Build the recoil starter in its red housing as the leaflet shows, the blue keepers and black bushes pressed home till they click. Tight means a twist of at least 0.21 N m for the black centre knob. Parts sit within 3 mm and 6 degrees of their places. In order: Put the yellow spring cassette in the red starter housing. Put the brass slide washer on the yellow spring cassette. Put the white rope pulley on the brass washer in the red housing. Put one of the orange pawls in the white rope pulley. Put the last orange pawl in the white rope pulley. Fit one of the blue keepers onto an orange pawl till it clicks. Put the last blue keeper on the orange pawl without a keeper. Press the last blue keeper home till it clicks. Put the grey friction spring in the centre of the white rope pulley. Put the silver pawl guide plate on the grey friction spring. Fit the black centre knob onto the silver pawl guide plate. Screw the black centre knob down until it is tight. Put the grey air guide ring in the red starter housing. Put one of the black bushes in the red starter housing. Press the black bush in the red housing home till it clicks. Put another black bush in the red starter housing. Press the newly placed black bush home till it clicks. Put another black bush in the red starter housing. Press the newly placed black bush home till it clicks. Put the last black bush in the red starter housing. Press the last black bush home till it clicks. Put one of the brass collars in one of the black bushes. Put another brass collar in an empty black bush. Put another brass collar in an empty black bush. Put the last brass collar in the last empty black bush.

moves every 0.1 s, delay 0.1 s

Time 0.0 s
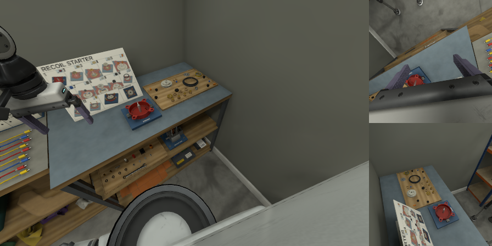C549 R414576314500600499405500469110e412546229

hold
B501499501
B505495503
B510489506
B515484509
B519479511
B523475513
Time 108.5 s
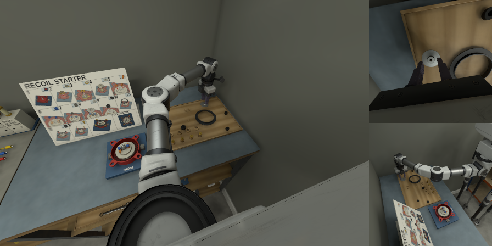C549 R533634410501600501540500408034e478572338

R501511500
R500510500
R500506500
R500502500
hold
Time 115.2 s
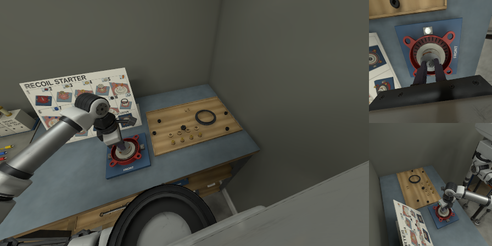C549 R435622324501600501543500410023e406569238

hold
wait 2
R500494500
R500487501500499500518
R502480502500498500500
R507478504500496500500
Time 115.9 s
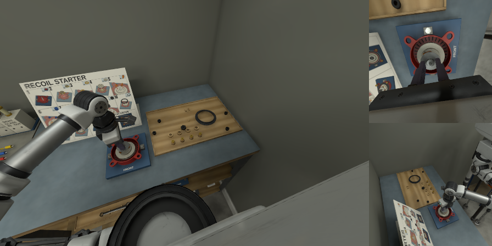C549 R436619324501600501543500410026e406568239

R520485511500490500500
R534494519500484500500
R543502525500478500500
R546508526500473499500e502495547
R547511526500469499500
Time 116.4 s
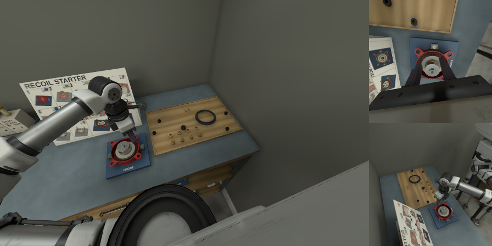C549 R449613332500600500564500423044e406561252

R547512527501467500500
R547513527501466500500
R546513527501466499500
R546512527501466499500
R546512526500468499500
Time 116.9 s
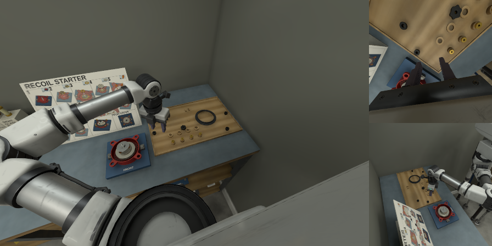C549 R474620346500600501596501473044e412557280

R543514524500473499500
R538515522501477500500
R530515517501483500500
R522514512500489499500
R513512507500493499500
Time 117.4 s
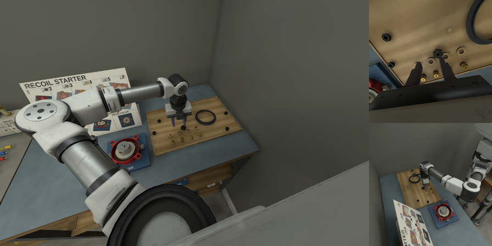C549 R496628358499600501598501521044e425557303

R506509504501496500500
hold
hold
hold
R500500500
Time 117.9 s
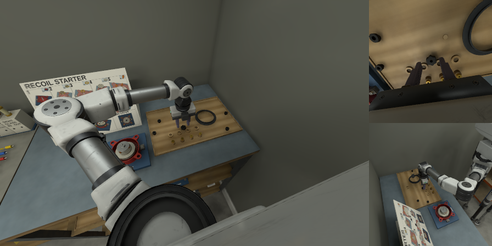C549 R500632360499600501596500528044e428559307

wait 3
R501504500
R501507500
R501509500
R501509499
R501508499
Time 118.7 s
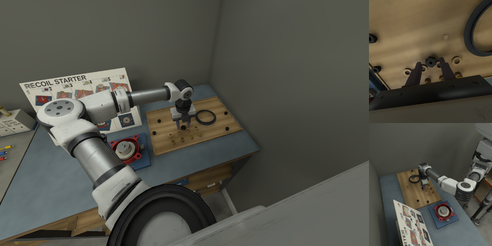C549 R500635360499600501596500528044e428560308

R500507500
hold
hold
R500500500500500500473
hold
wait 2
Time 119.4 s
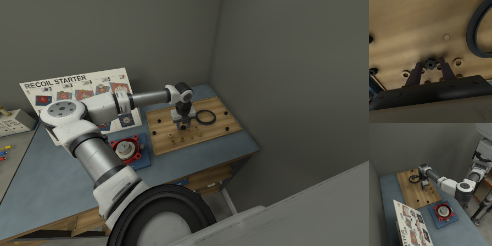C549 R500637360499600501596500528044e428562308

hold
hold
hold
hold
R500494500
R499487499500499500500e498497497
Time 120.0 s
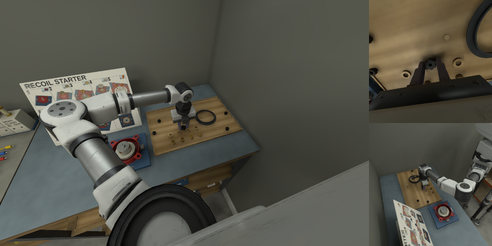C549 R500637360499600501596500528029e428562308

R493480496500496500500
R486475492500492500500
R474475486500486500500
R463478479499480500500
R457482476499475499500
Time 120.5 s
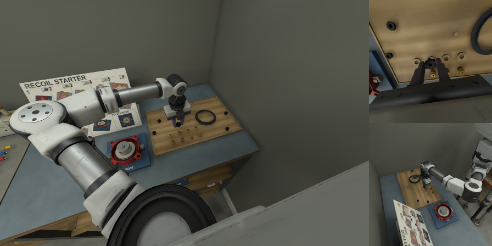C549 R491625355499600501590500543029e423556301

R456484475500473500500
R456486475500471500500
R456487475499469500500
R455487475499469500500
R455487475499470500500e492492450
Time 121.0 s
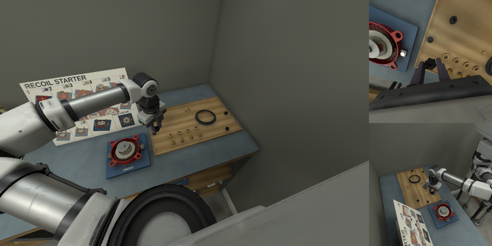C549 R467617342499600501555500584029e412549274

R455487475500471500500e495493449
R456488475500472500500e499493452
R459491477499476500500
R463494479499481500500
R470500483500487501500
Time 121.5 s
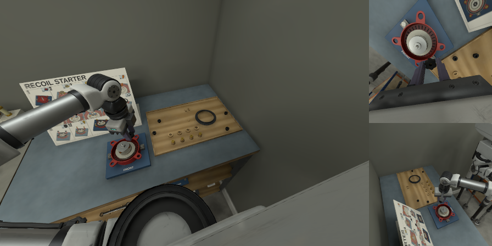C549 R444611329500600500507500600029e410545247

R477505488500491501500
R487508493500495500500
R495508498500497500500
R499505500
hold
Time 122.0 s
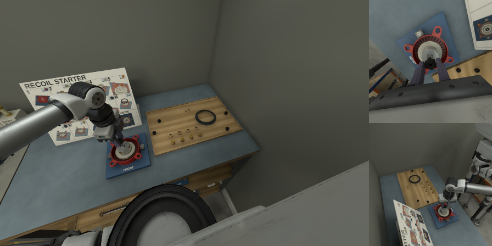C549 R436613324499600500494500600029e411546238

hold
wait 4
R500502499
R500504499
R500504499
R500505500
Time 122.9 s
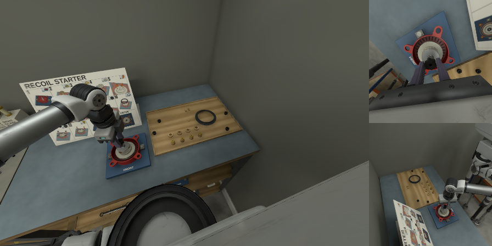C549 R436615324499600500494500600029e411546238

R500506500
R500507500
hold
hold
R500501500500508500500
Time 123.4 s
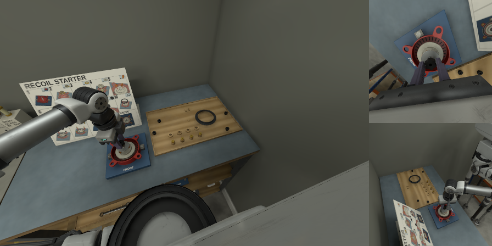C549 R435617324499600500494500600029e410547238

R500501500500518500500
R500501500500532500500
R500501500500545500500
R500501500500551501500e495518498
R500501500500552501500
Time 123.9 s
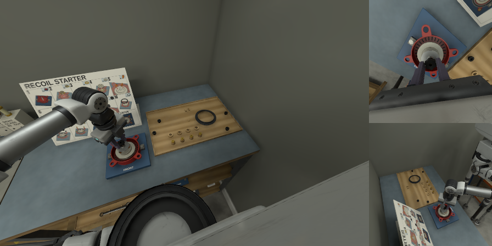C549 R436617324499600501547500588029e409551238

R500501500499551500500
R500501500499551501500
R500501500500552501500
R500501500500552501500
R500501500500552501500
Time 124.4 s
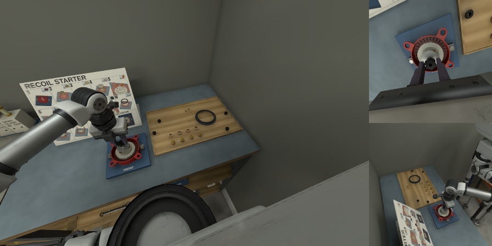C549 R436617324500600501599500512029e407558238

R500501500500552501500
R500501500500551501500
R500501500500551501500
R500501500500552501500e498514502
R500501499500552501500
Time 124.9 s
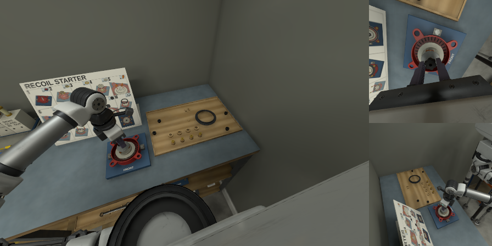C549 R436617324501600501566500425029e407564238

R500501499500552501500
R500501500500552501500
R500501500500552501500
R500501500501551501500
R500501499500551501500
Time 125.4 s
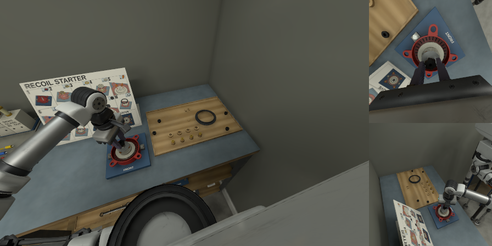C549 R436617324501600500476500403029e406569239

R500501499500552501500
R500501500500552500500e500499500
R500501500500551500500e501490500
R500501500500551501500
R500501499500549501500
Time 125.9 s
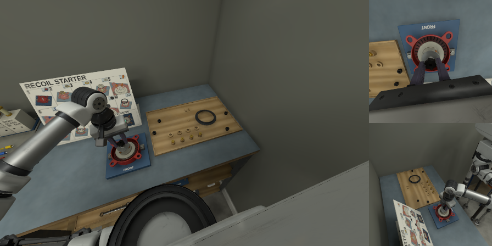C549 R436617324501600500406501465029e406569240

R500501499500538501500
R500501500499525501500
R500501500499512501500
R500501500500504500500
hold
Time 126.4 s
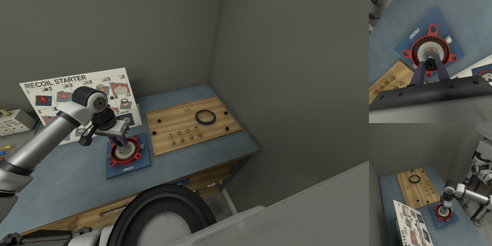C549 R436617324500600499401500515029e406571240

hold
R500501500500499500510
R500501500500499500507
hold
hold
R500500500500498500500
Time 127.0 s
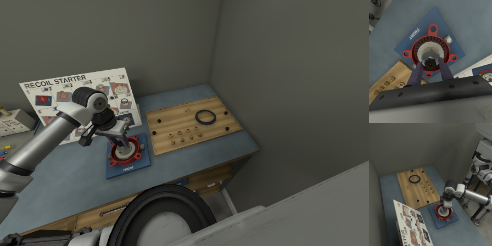C549 R436617324500600499401500515039e406571240

R500500500500492500500
R500500500500483500500
R500500500500468500500
R500500500500455500500
R500500500500449500500
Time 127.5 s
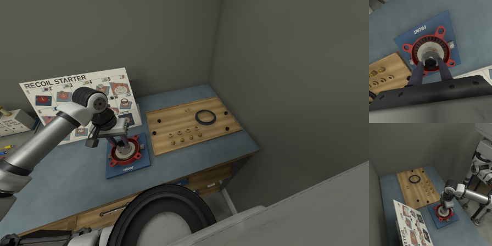C549 R436617324500600499402500479036e406570240

R500500500500448499500
R500500500501448499500
R500499500501448500500
R500499500500448500500
R500500500500449499500
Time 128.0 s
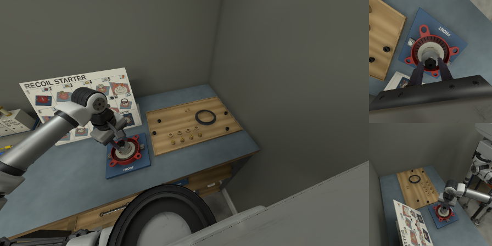C549 R436617324501600500463500407036e406565239

R500500500500449499500
R500500500500448500500
R500500500500448500500
R500500500501448499500
R500500500501448499500e502492498
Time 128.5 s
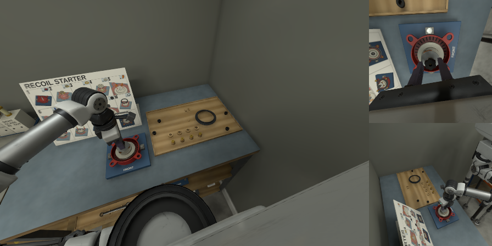C549 R436617324500600500557500418036e407558238

R500500500500449500500
R500500500500449500500
R500500500500448500500
R500500500501448499500
R500500500501449499500
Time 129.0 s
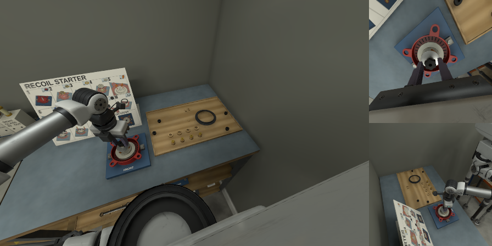C549 R436617324500600501600500501036e409552238

R500500500500449500500
R499500500500448500500
R499500500500448500500e499503501
R500500500500448499500
R500500500501448499500e502496501
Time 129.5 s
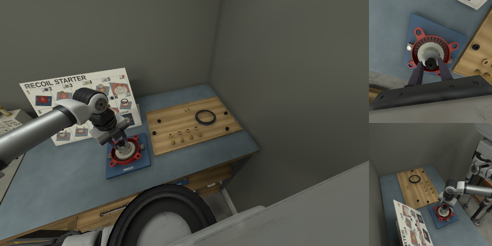C549 R435617324499600500555500584036e410547238

R500499500500448500500e499502500
R501500500500449500500e498505501
R500501500500449500500
R500500500500448500500
R500499500500450499500
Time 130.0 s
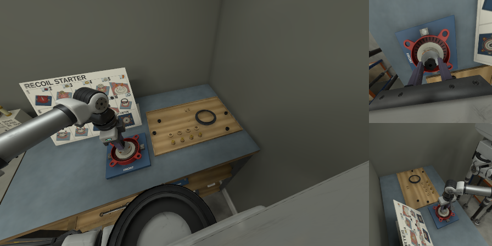C549 R436617324499600499461500592036e411546238

R500500500500462499500
R500501500500476500500
R500500500500488500500e500499500
hold
hold
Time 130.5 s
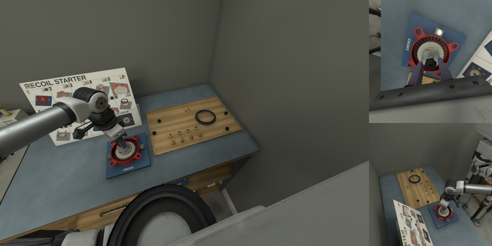C549 R436617324500600499421501561036e413540239

R500500500500501500464
hold
hold
hold
hold
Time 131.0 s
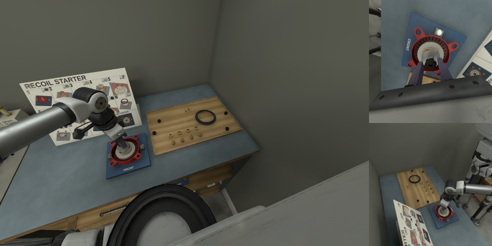C549 R436617324500600499421501562030e412541239

hold
R500500500500501501500
R500500500500508501500
R500500500500517500500
R500500500500532500500
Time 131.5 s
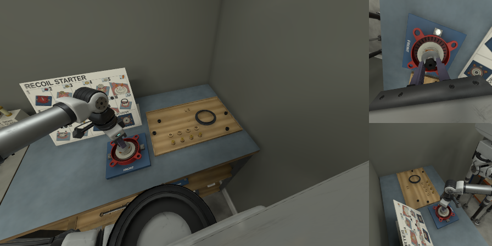C549 R436617324500600499427501568029e412541239

R500500500500545500500
R500500500500551500500
R500500500500552501500
R500500500500551501500e495517499
R500500500500551500500
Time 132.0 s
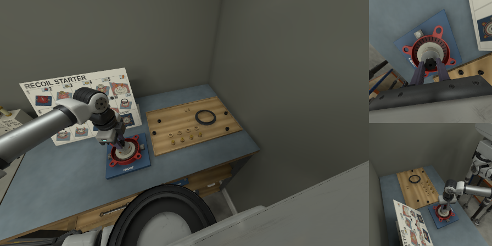C549 R435617324499600500505501600029e410548238

R500500500500552500500
R500500500500552501500
R500500500500552501500
R500500500500552500500
R500500499500552500500
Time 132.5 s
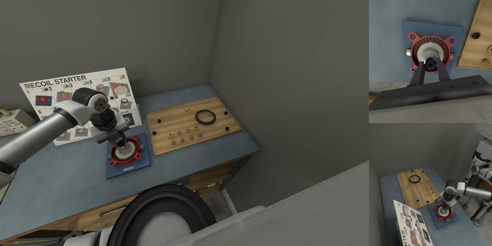C549 R436617324500600501586500552029e408555238

R500500499500552501500
R500500499499551501500
R500500499499551501500e497514501
R500500499500552501500
R500500499500552501500
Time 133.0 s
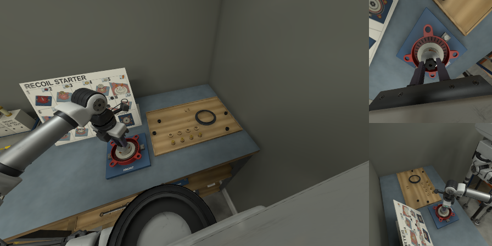C549 R436618324501600501591500458029e407563238

R500500499500552501500
R500500499500552501500
R500500499500552501500
R499500499500552501500
R500500499500552501500
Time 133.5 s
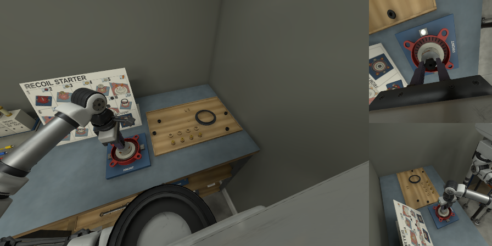C549 R436618324502600500516500401029e406568239

R500500500501551501500
R500500500501551501500
R500500500500552501500e499510502
R500500500500552501500e499505500
R499500500500552500500e501489499
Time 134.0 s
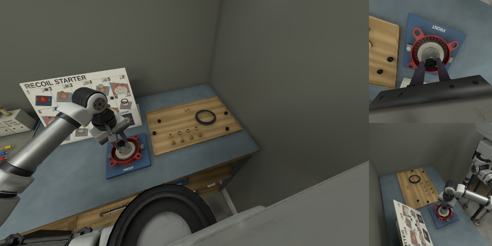C549 R436618324501600499427500432029e406572240

R499500500500552501500
R500500500500549501500
R500500500500538501500
R500500500500525501500
R500500500500512501500
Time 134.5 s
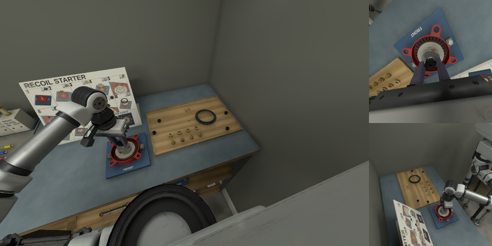C549 R436617324501600499400501508029e406570240

hold
hold
R500500500500500501510
R500500500500500501507
hold
hold
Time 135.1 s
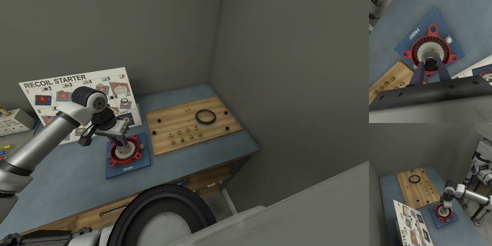C549 R436617324500600499401501515038e406571240

R500500500500499500500
R500500500500492500500
R500500500500483500500
R500500500500468500500
R500500500500455500500
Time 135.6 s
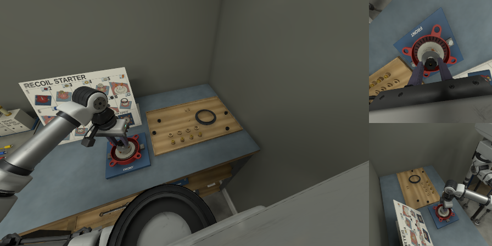C549 R436617324500600499400500496036e406570240

R500500500500449499500
R500500500501448499500
R500500500500449500500
R500500500500449500500
R500500500501448499500
